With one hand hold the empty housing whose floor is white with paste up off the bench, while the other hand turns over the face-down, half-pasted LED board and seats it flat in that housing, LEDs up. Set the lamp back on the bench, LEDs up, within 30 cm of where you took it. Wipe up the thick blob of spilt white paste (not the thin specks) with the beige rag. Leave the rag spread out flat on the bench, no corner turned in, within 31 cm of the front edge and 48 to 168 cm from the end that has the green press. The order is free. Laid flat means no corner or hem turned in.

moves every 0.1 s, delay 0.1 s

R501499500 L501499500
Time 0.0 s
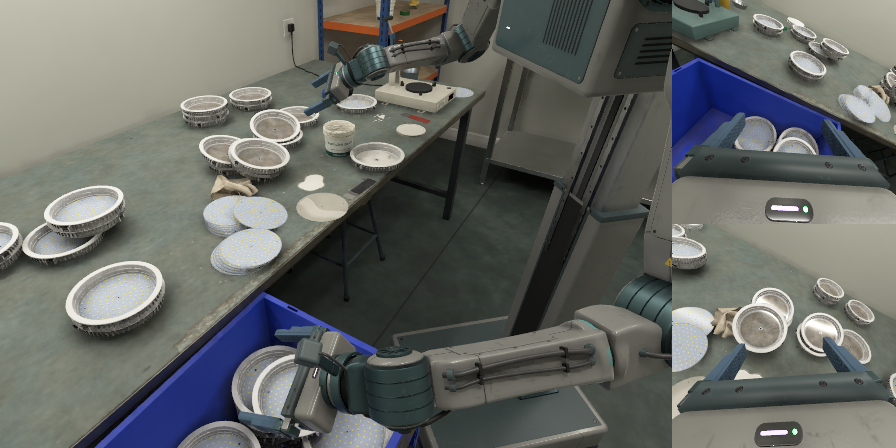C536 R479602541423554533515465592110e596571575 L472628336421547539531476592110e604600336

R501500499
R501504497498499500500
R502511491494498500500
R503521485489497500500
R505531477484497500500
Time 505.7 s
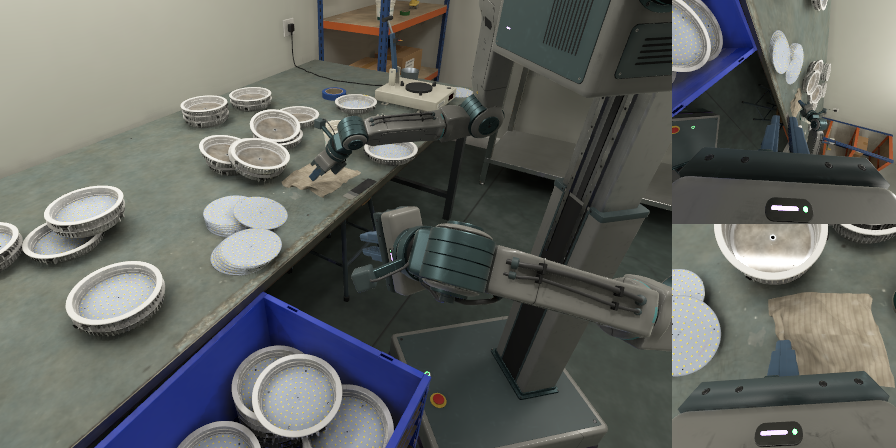C536 R482652517448579533553500585000e599606520 L511603378461551577480414547013e618602339

R544487489
R533490492500502500500
R520494495
hold
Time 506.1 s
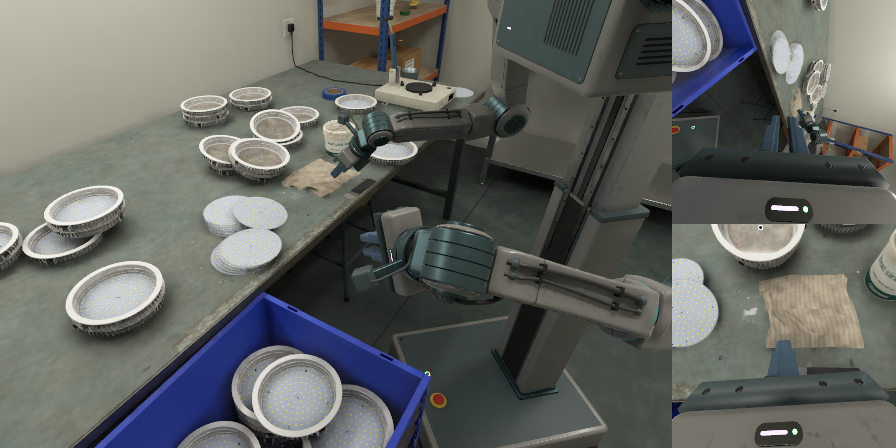C536 R497648513449579534555500583000e613604517 L511602377461551577480414547013e618602339

hold
R501499500
hold
hold
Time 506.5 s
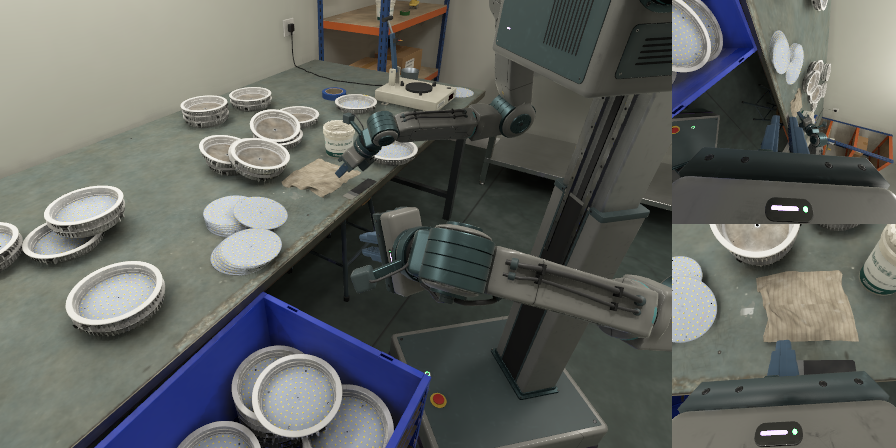C536 R499648513450579534556500583000e615604516 L511603377461551577480414547013e618602339

R495502500
R488507499
R476514498
R468521497
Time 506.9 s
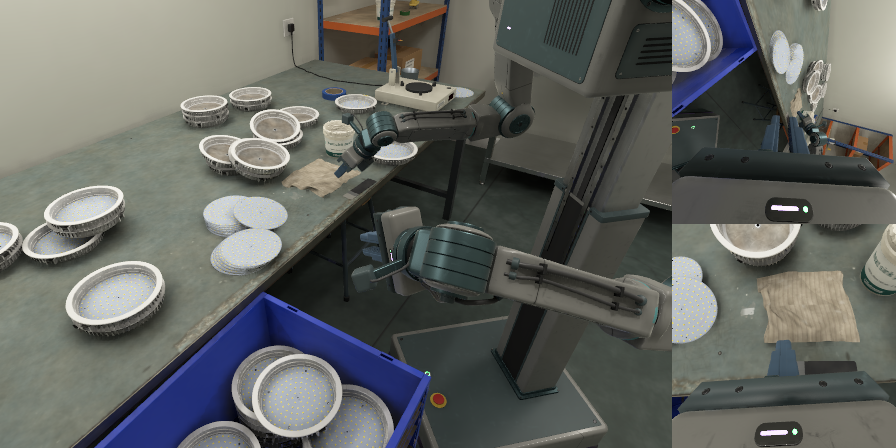C536 R498648513449579534556500583000e614604515 L511602377461551577480414547013e618602339

R467524497
R473525497
R484523498
R493521499
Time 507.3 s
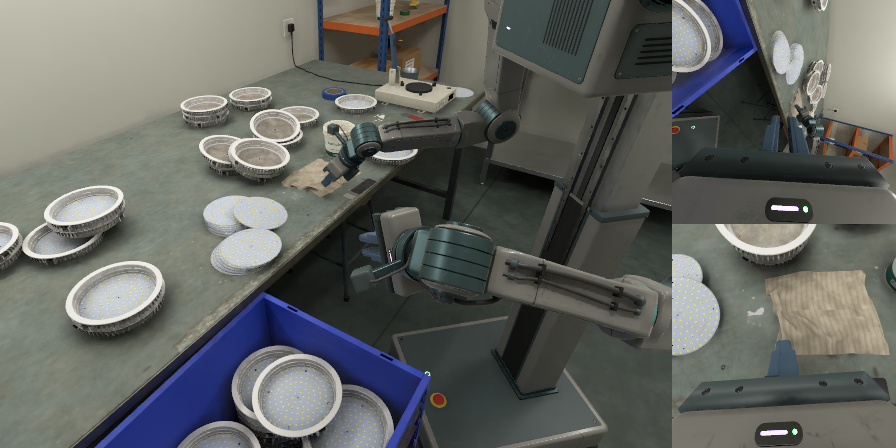C536 R488656511450579534556500583000e604607512 L510603377461551577480414547013e618602339

R498517499
R500513499
R501507496
R501504493
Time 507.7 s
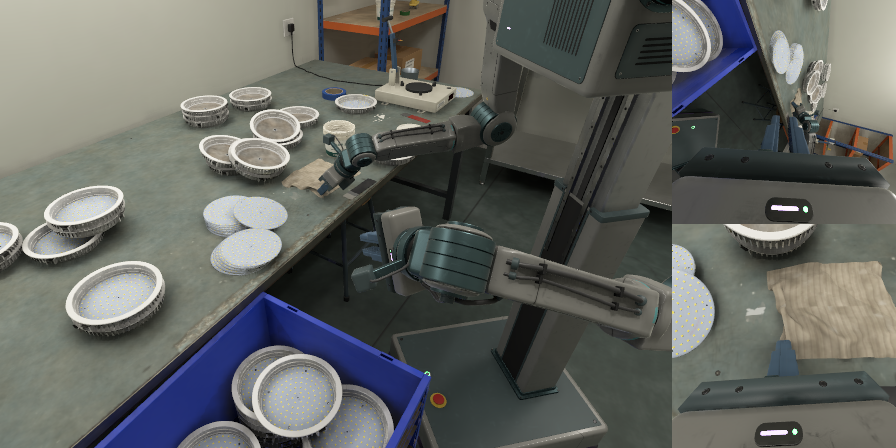C536 R486662511450579534556500583000e602607510 L511602377461551577480414547013e618602339

R502501489
R503501487
R503500486
R503498487
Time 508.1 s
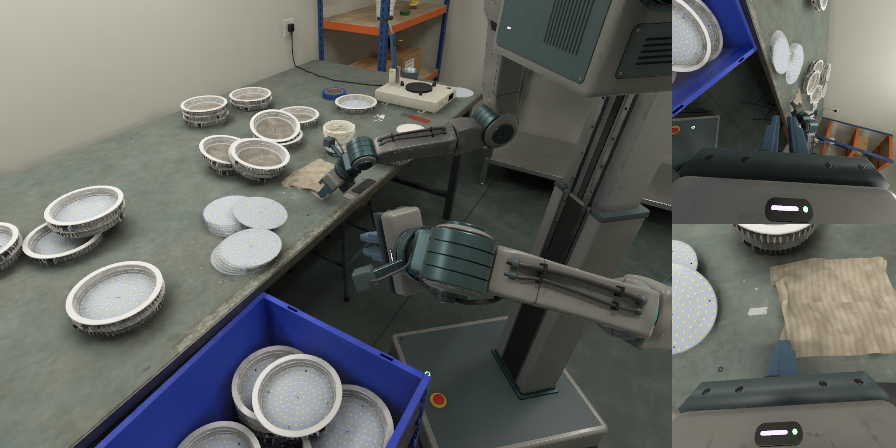C536 R486662508449579535556500583000e602608506 L511603377461551577480414547013e618602339

R503491491
R504483496
R508473504
R514466512499500499500
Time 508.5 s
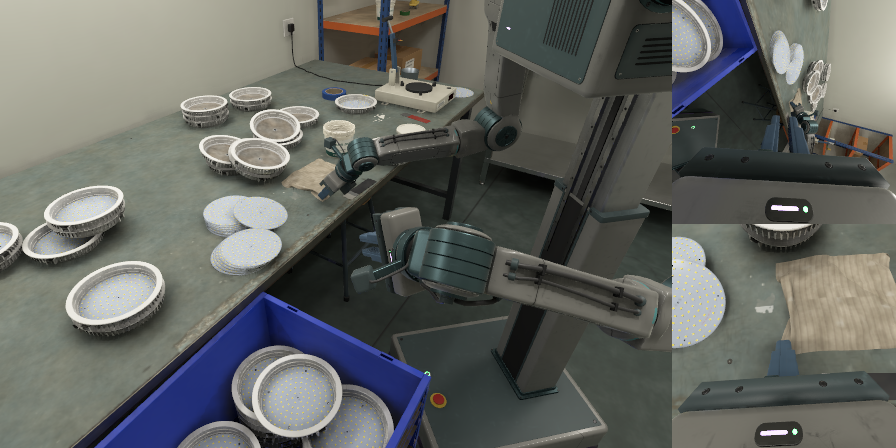C536 R487661505449579534556500583000e603608504 L511603377461551577480414547013e618602339

R520462521
R523462525498500498500
R521469524
R517476518
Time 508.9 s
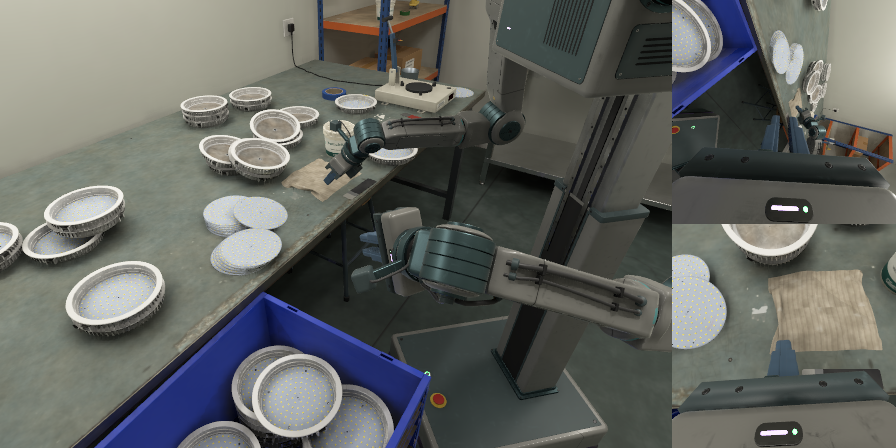C536 R492650510450580534556500583000e608606512 L511603377461551577480414547013e618602339

R511486511499500499500
hold
hold
hold
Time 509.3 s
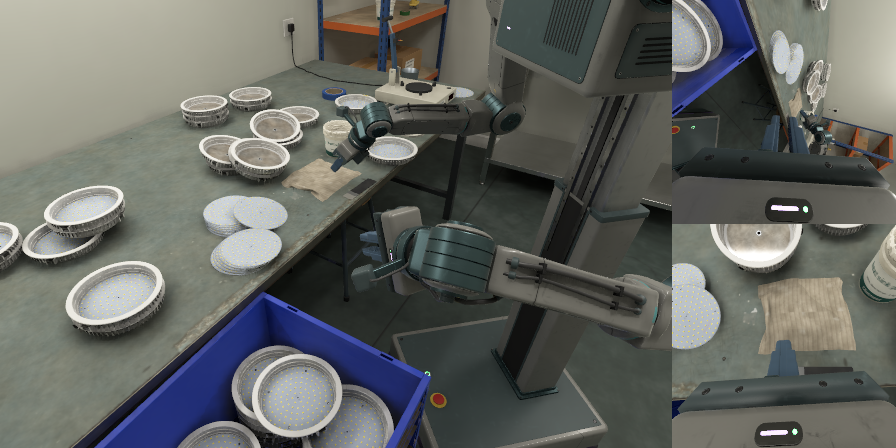C536 R496644515451581532556501583000e610604521 L511603378461551577480414547013e618602339

hold
hold
hold
hold
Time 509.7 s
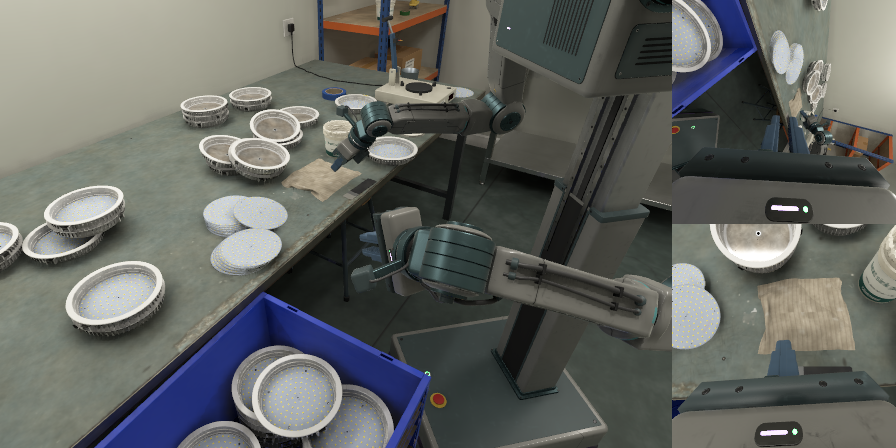C536 R496644515451581532556500583000e610603521 L511603377461551577480414547013e618602339

R501500501
hold
hold
hold
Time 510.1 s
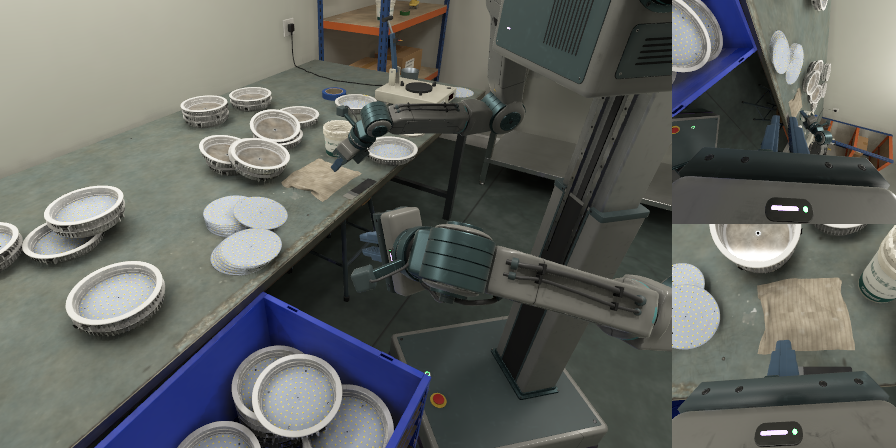C536 R496644515451581532556500583000e610603521 L511603377461551577480414547013e618602339

R499499501500503500540
R497499501500506500540
R493499501499512499540
R490499502498517499540
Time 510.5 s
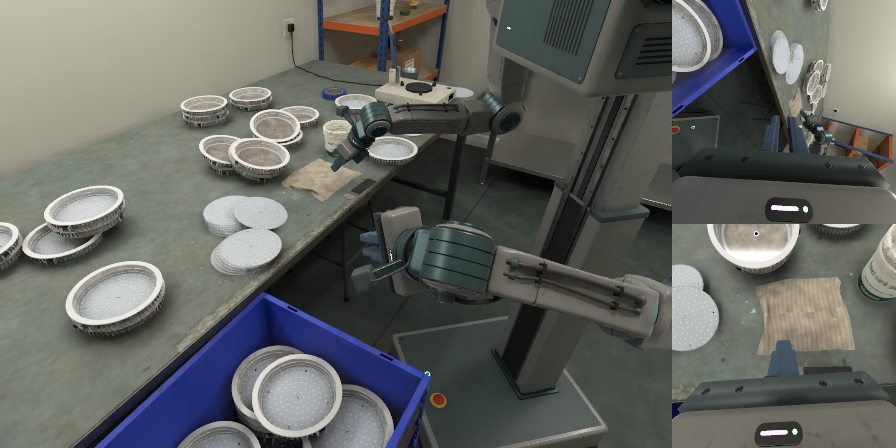C536 R496644515452581534558500581003e609604520 L511603377461551577480414547013e618602339

R487499502498521499540
R486499503498523498540
R486499502498524498535
R486499502497525498500
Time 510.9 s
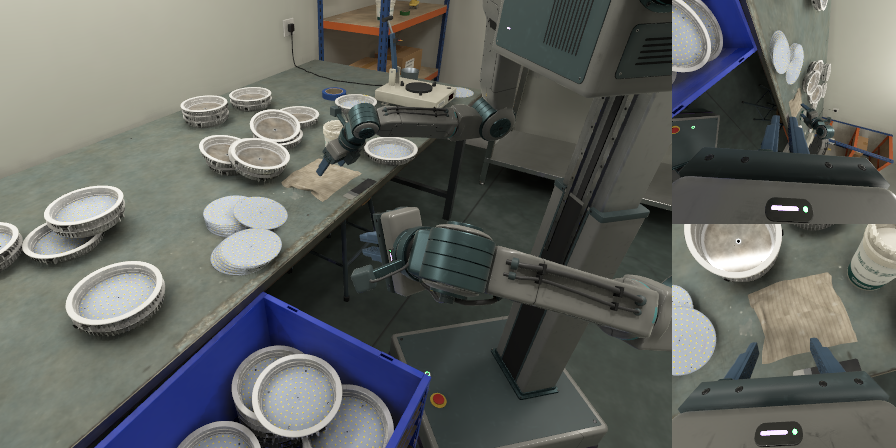C536 R492644516461583541573501568083e601606515 L511603377461551577480414547013e618602339

R486499502497525499500
R486499502497525499500
R486499502497525499500
R486499501497525498500
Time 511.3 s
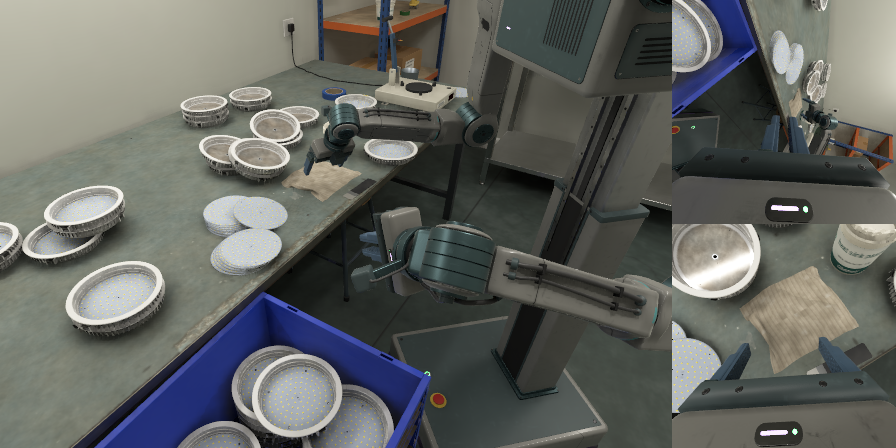C536 R487644516475585547589501546098e589608510 L511603377461551577480414547013e618602339

R486500501498525498500
R487501501498525498500
R488504502498526499500
R488507502498525500500
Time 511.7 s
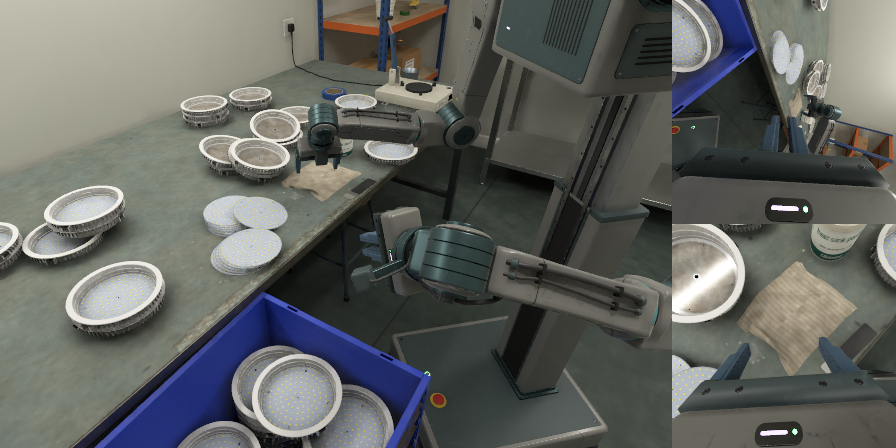C536 R483645516490586550598500519098e576608507 L511603377461551577480414547013e618602339

R489511503498525500500
R489513502498525500500
R489514502498525500500
R489514502499525500500
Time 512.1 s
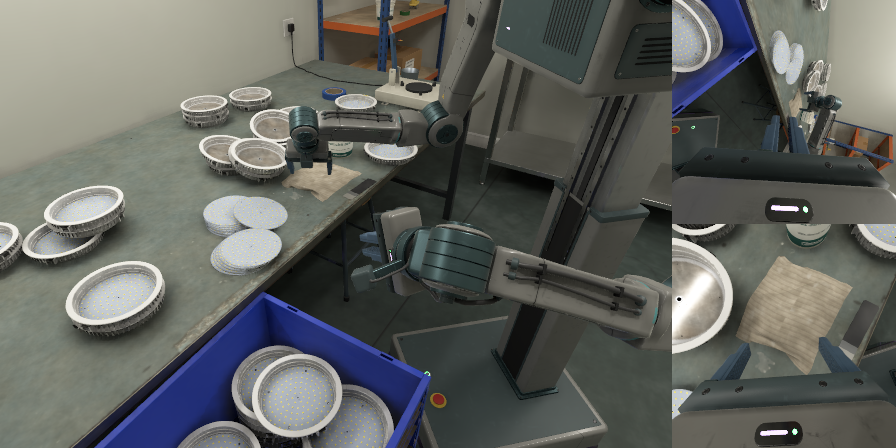C536 R479648517504587549600500491098e565606506 L511603377461551577480414547013e618602339

R489514502499525501500
R490515502499524501500
R491515501498521501500
R493515501498517500500
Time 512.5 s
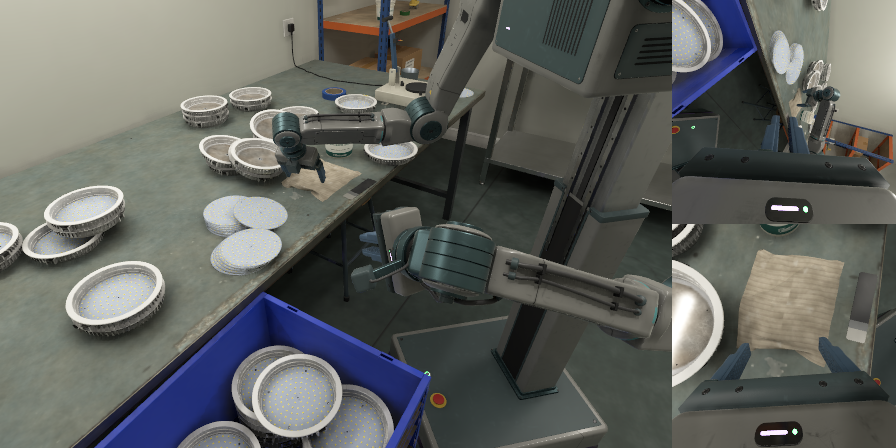C536 R475653518517588545593500464098e555603506 L511603377461551577480414547013e618602339

R495515502499511500500
R498516502
R499516501
R500515501
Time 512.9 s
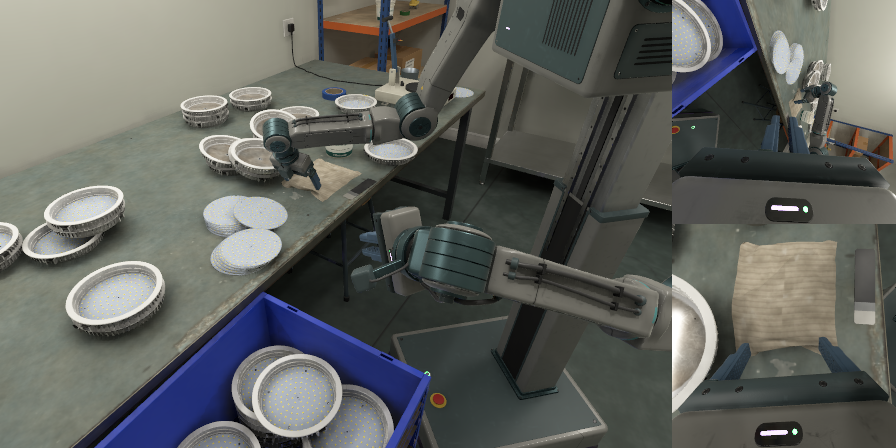C536 R473658518524588541587499450098e549601506 L511603377461551577480414547013e618602339

R500512501
R500509501
R500505501500500501497
hold
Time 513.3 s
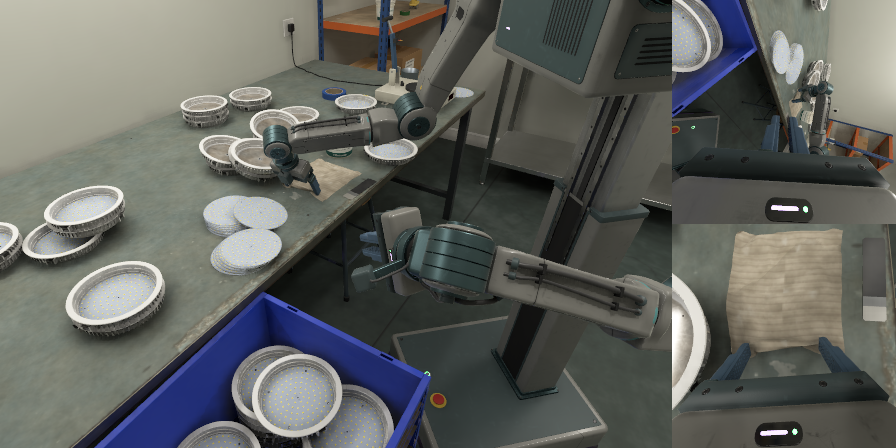C536 R472663518524588541587499450098e548600506 L511603377461551577480414547013e618602339

hold
hold
hold
hold
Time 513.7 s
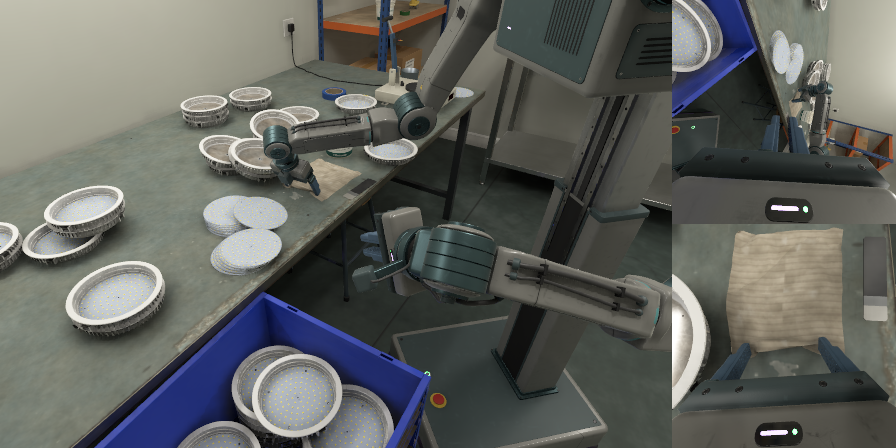C536 R472663518524588541587500450096e548600506 L511603377461551577480414547013e618602339

hold
hold
R501503500500500500513
hold
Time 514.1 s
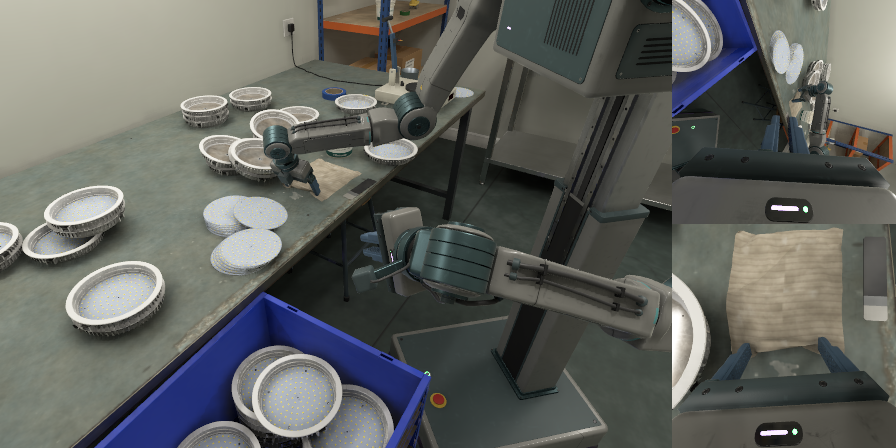C536 R472663518524588541587500450096e548600506 L511603377461551577480414547013e618602339

hold
hold
hold
hold
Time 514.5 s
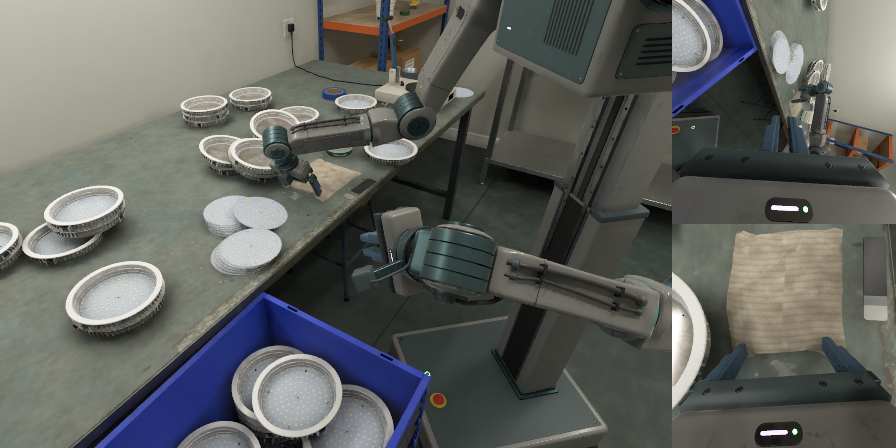C536 R472663518524588541587500450108e548600505 L511603377461551577480414547013e618602339

hold
hold
hold
hold
